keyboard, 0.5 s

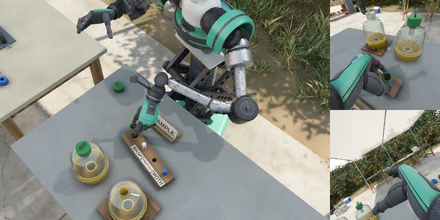R -261 825 933, -2 15 -99, -92 -40 -4, 96, tips 15 -12 123, 21 106 124, 4 106 125, -13 107 122, -28 104 102. L -111 1050 640, -49 87 -1, -3 -1 100, 17, tips 15 -24 124, 16 -69 125, 7 -44 67, -10 -40 59, -21 -40 54. Base. Camera 1153, 1 82 57, 100 -1 0

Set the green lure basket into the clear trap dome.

L> d8 r72 s73 q3 x15 middle 0 0 -3 ring 1 -1 -1 little -1 -1 -2
